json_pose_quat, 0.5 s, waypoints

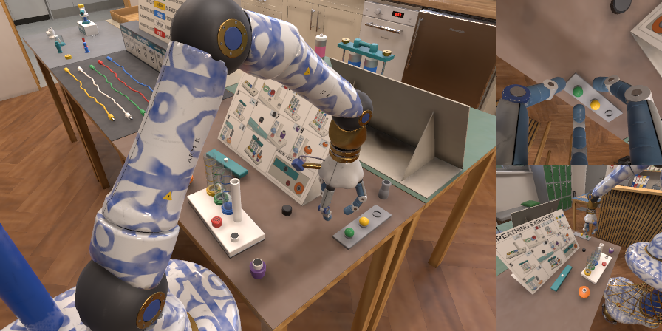R 529 28 93, -1 0 -100, 98 22 -1, 41, tips 0 -29 146, 25 14 147, -25 14 146. Base. Camera 44 -307 658, 47 64 -61, 79 -61 -3
{"arm": {"position": [0.529, 0.028, 0.093], "rotation": [0.004, -0.625, -0.781, 0.002], "gripper": 0.041, "thumb": [0.000, -0.029, 0.146], "index": [0.025, 0.014, 0.147], "middle": [-0.025, 0.014, 0.146]}, "base": [0.000, 0.000, 0.000]}

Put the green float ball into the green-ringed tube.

{"arm": {"position": [0.556, -0.006, 0.057], "rotation": [0.000, -0.641, -0.767, 0.001], "index": [0.024, 0.014, 0.147]}, "base": [0.000, 0.000, -0.001]}
